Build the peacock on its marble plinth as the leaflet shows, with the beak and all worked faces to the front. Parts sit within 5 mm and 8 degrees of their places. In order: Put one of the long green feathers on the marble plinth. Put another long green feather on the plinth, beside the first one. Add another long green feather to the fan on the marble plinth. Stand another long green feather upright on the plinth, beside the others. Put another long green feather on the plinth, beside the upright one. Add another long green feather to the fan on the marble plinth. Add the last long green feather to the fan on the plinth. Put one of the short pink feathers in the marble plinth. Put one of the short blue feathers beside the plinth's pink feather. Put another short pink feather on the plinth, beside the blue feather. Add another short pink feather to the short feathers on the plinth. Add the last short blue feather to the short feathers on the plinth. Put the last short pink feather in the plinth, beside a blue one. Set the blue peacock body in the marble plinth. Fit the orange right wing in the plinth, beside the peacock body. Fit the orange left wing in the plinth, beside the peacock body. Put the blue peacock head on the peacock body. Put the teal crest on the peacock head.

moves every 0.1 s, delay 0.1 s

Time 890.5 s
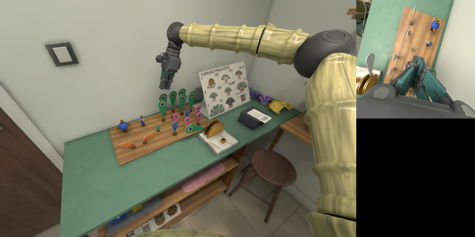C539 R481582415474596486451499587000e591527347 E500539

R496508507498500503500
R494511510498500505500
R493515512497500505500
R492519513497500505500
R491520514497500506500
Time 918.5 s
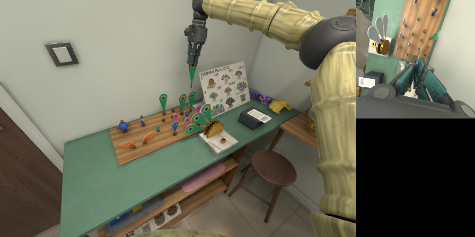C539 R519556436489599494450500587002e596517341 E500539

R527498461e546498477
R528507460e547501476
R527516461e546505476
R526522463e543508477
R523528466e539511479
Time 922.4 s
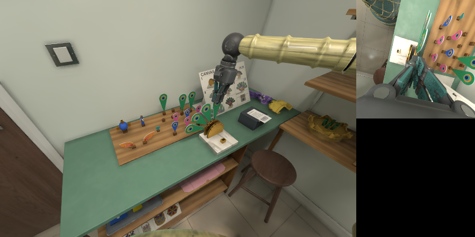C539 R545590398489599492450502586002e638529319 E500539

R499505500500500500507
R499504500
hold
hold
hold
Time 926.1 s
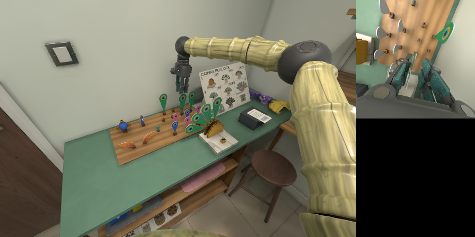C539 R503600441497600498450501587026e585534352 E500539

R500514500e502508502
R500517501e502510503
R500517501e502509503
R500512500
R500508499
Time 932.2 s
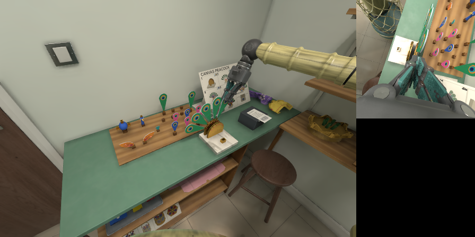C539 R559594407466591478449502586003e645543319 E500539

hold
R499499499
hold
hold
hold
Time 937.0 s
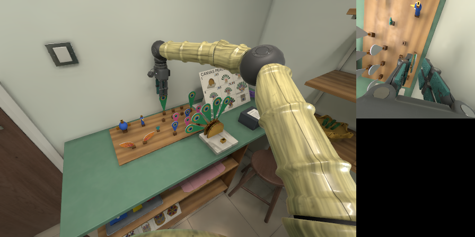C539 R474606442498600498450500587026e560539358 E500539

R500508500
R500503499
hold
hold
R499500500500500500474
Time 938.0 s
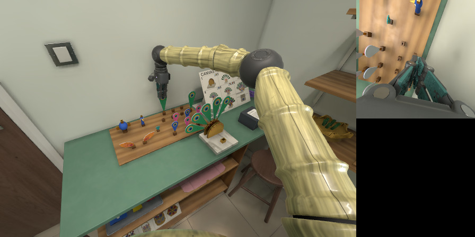C539 R474610442497600498450500587002e560540358 E500539

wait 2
R500498500
R500495500
R500490500
R500485499
R500480499
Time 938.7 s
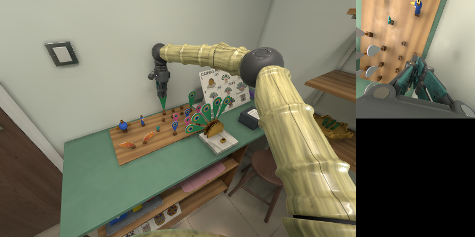C539 R474606442497600498450500587002e560537357 E500539

R502475499
R507471499499500501500e506490496
R513469498498500502500e513492496
R521471497497500504500
R527473495497500505500
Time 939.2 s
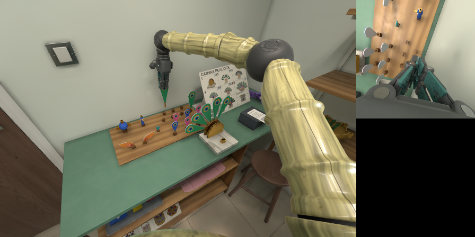C539 R479591441494600496450500587002e565532355 E500539

R535477494496500506500
R542480493495500507500e544500492
R548486492494500508500e550506491
R552491492494499509500e551508489
R553495491494499509500e551512488
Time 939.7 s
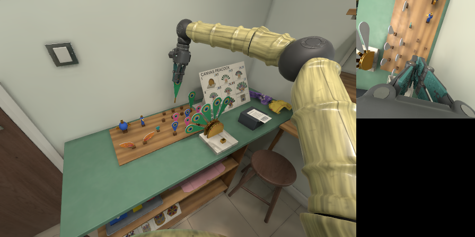C539 R503581437480597488450500586002e590531350 E500539

R553497490494500509500
R554500491493500509500
R554503491493499509500
R554505491494499509500e542519485
R554506490494500509500e541521484
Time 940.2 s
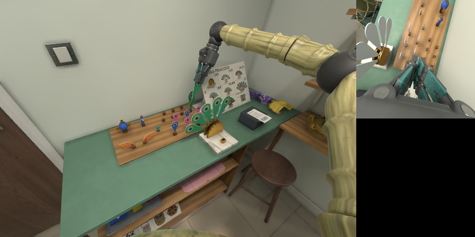C539 R532581432464591478449501586002e615539341 E500539

R554506490494500509500e537520484
R553506490494499509500e534520483
R552506489494499509500
R552506489494500509500
R549507489494500508500
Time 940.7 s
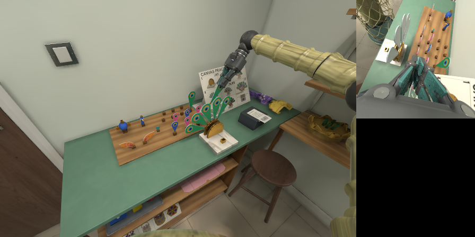C539 R562585426449580469449501586002e634549331 E500539

R544508490494499508500
R535510490495499507500e517517489
R526512489496500505500e516517489
R515513490498500504500
R506513491498500503500
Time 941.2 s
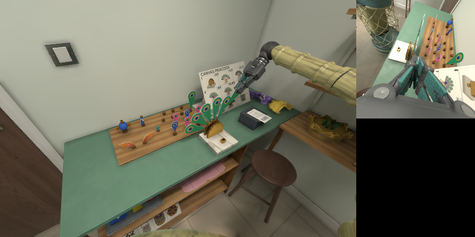C539 R579591420440571463448501586002e643557325 E500539

R498513492
R494512493
R492510494
R493507495
R495505498
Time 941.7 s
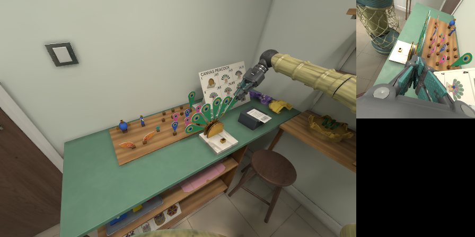C539 R577597417439570462448502586002e646560323 E500539

R497502499
hold
hold
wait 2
R499500499
hold
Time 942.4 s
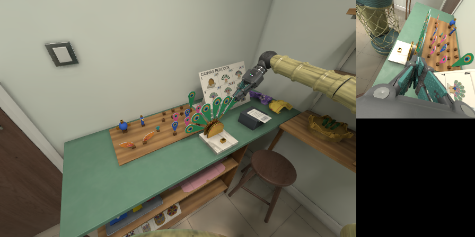C539 R576597416439569462448502586002e646560323 E500539

hold
hold
R499501499
R498502499
R496503498
R495504497
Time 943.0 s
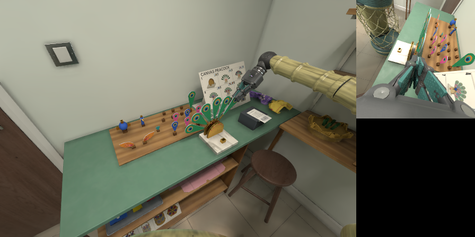C539 R575599416439570462448502586002e646560322 E500539

R494506497
R493507497
R493507496
R494506496
R495504497
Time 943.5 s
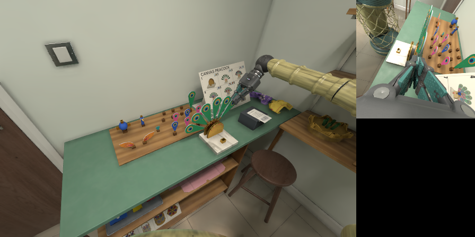C539 R573602414439570462449502586002e647561322 E500539

R497502498
hold
R499500500
hold
hold
R499499499500500500510
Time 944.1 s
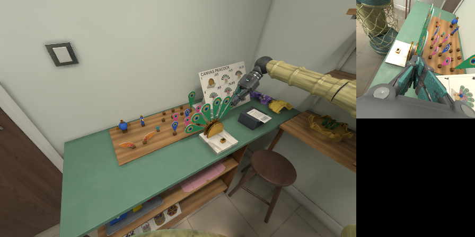C539 R572603414439569462448502586002e647562322 E500539

R499499499500500500507
hold
hold
hold
hold
R501498501
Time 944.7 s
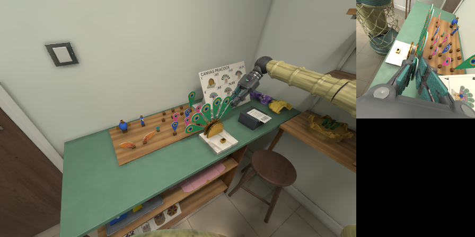C539 R572603414439569462448502586013e647561322 E500539

R502496502
R505493503
R508489504
R511485506
R513482508
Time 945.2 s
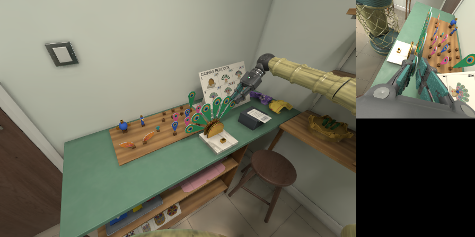C539 R576597417439569462448502586013e646560322 E500539

R513481509500503500500e498497502
R511481509499505500500
R507484508499508499500
R501487507499511499500
R496491505499514499500
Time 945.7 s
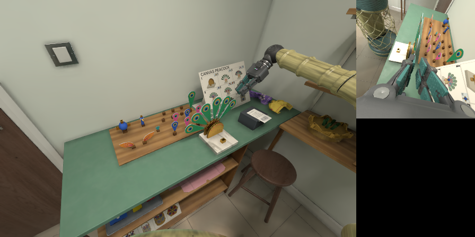C539 R580589421434569470462504592013e647557322 E500539

R492495503498516499500
R488498502498518498500
R485499502498519498513
R485499501498519499500
R485499502498519499500e511500487
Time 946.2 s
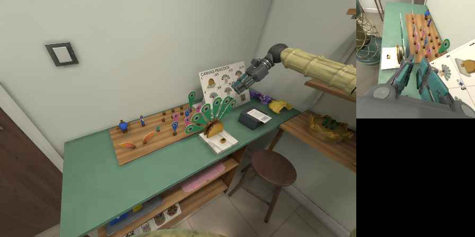C539 R574588422430570488491508599027e652554314 E500539

R486500503498519499500
R485500503498519499500
R486499503498519498500
R486499503498520498500
R485500505498520499500
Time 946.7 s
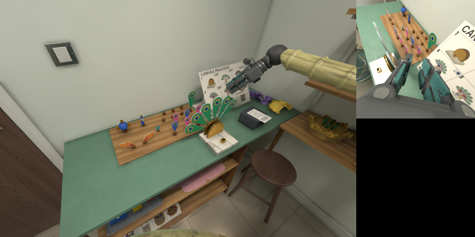C539 R567588424432573511528512595026e656551308 E500539

R486499506498519499500
R486499506498519498500
R486499506498519498500e498487497
R485499506498519498500
R486500506498519498500
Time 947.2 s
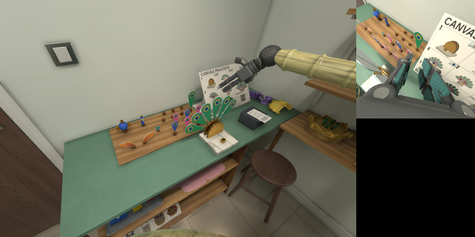C539 R559588428442575531560514578026e655543307 E500539

R485500506498519499500
R485499506498519499500
R485499506498519498500
R486499507498519498500e481471506
R485499506498519498500e478470508
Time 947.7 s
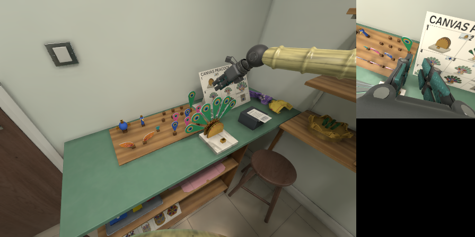C539 R552588432458578546584515551026e647529309 E500539

R485500507497519498500e473467509
R485499507497519498500e469466510
R485499507498519498500e467467510
R485499507498519498500e464468511
R485500507498520498500e462471512
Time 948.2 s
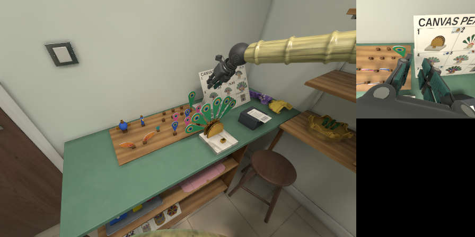C539 R543588436481582555598514514026e631512314 E500539

R484499508498520498500
R484499507498519498500
R484499507497519498500
R485499507497519498500e458484514
R484500507498519498500e459488514
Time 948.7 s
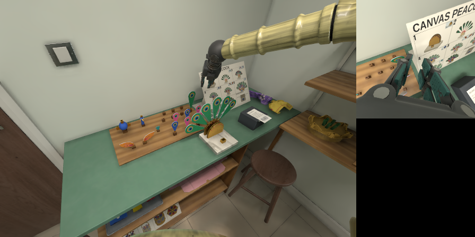C539 R535588440504584554597510477026e609499321 E500539

R484500507498519498500
R484500507498519498500
R484500507498519498500
R485500507498519498500e460499515
R485500507498519499500
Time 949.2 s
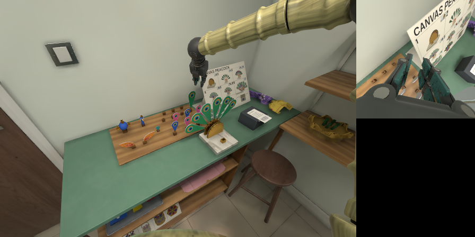C539 R527588445524586545582506444026e586496329 E500539

R485500508498519499500
R484501507497518498500
R485502507498517498500
R488504507498516498500e468513514
R490506506498514499500e475514513
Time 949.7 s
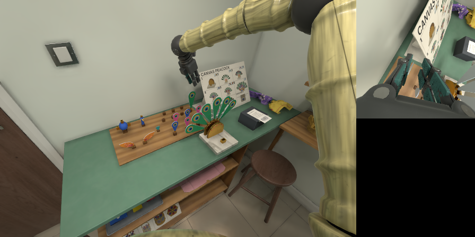C539 R520589449539587531560501420026e565500337 E500539

R492508505499511499500e479512511
R494508503500508499500
R496507501500505499500
R498507501
R499506501500501500500
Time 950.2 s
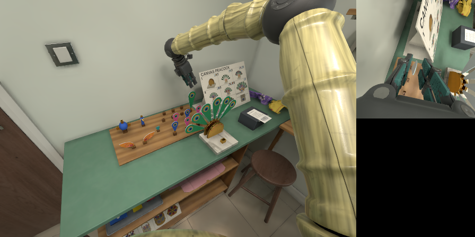C539 R517594450543586525551500414026e558505341 E500539

hold
hold
hold
hold
R500501499
R501503498
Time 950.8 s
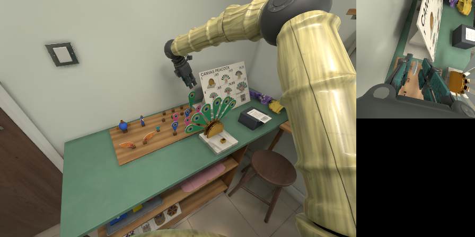C539 R517594450543586525550500414026e557505342 E500539

R501508498
R501514498
R501521498e502508505
R502524498e502510506
R501523499e500509506
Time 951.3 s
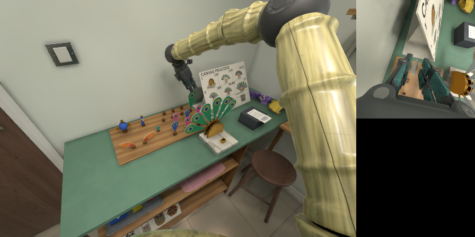C539 R518602449543586525550500414026e558508343 E500539

R500519499e499507505
R500512499
R500507500
hold
hold
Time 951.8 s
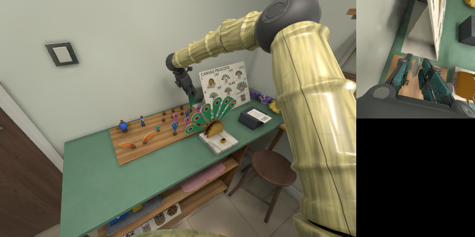C539 R518610449543586525550500414026e557510345 E500539

R499499499500500500474
hold
R500500500
hold
hold
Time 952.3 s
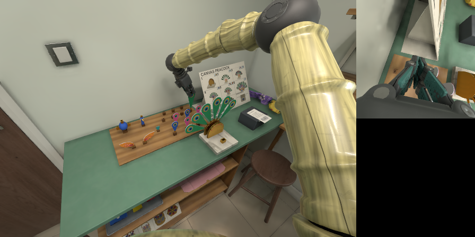C539 R518609449543587525550500414002e557510345 E500539

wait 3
R500501500
hold
hold
R500499500
R500496500
R500490500
R500484500
R500478499e503492495
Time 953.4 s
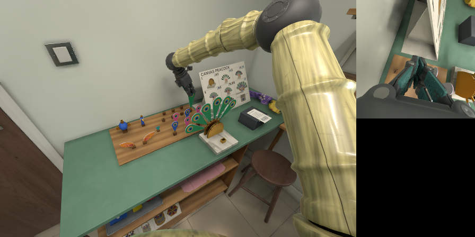C539 R518607449543587525550500414002e558509344 E500539

R500473499e503491494
R501468499e504489492
R504466500499500501500
R509468499498500503500
R515473497497500505500
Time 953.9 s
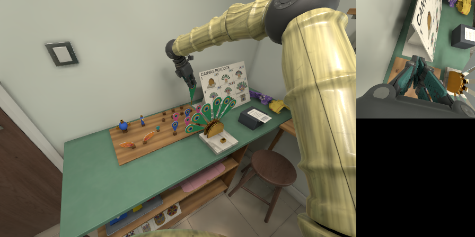C539 R520589449542588524550500414002e561503339 E500539

R524479496496500507500e533495493
R532485495494500510500
R539495494492500513500
R544501492491500514500e556512494
R548506491490500516500e560518494
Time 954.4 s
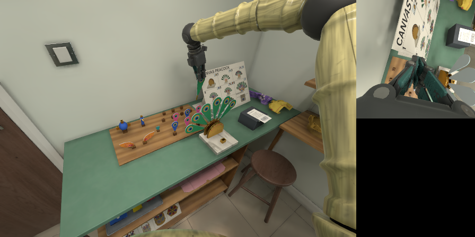C539 R536583446526595515550500414002e585503336 E500539

R550509490490500517500e558521493
R549511490490500517500e555525492
R548513489490499516500e551528493
R547515488490499516500e547529493
R546515488490500517500e543531492
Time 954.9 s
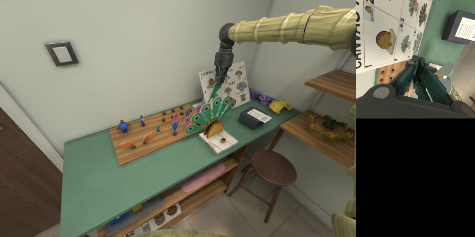C539 R565589439492600495551500414002e614517331 E500539

R546518488490500517500e538532493
R545519488490500516500e534534495
R542520489490500515500e528534496
R537521489491500514500e523532498
R528520489492499513500
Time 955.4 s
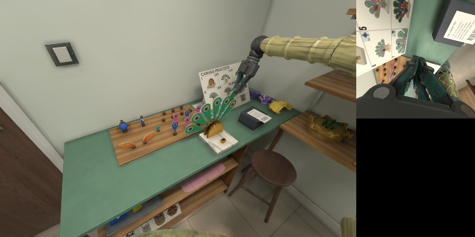C539 R586598434465591479551500414002e632535328 E500539

R519518489494499510500
R509517489495500507500
R501514489496500505500
R494512490498500503500
R490508491499500502500
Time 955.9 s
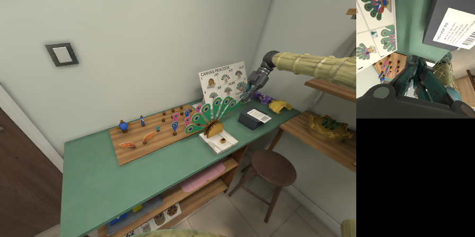C539 R593609427451582470551500414002e637543326 E500539

R489505493
R491504495
R493503496
hold
hold
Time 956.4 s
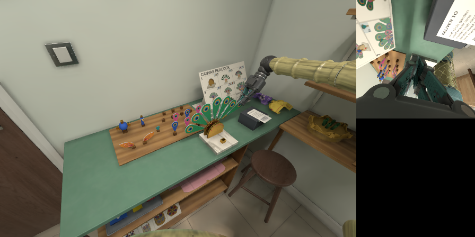C539 R589611425451582470552500414002e639543325 E500539

hold
hold
hold
R498499499
hold
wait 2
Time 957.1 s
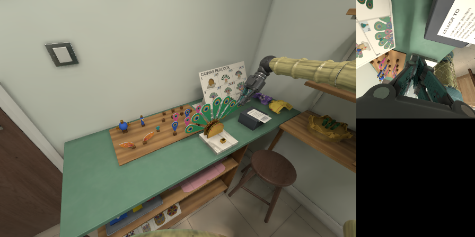C539 R588611425451582470552500414002e639542325 E500539

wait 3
R499500499
R498501499
R497502497
R496502496500499499500
R495502496
R494503496e502503499
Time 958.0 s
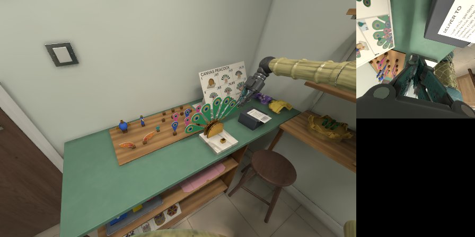C539 R587612423451582470552499415002e639542325 E500539

R496503497
R498501498
R498499499
hold
hold
